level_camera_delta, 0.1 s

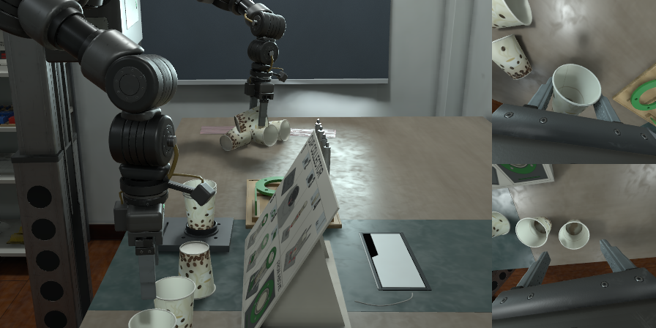R -148 449 803, -1 100 0, 10 0 -99, 90. L 29 489 1831, -9 99 -5, 36 -1 -93, 63. Base. Camera 625, 0 33 94, 100 1 0

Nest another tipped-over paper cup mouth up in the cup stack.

L503479449503516492501
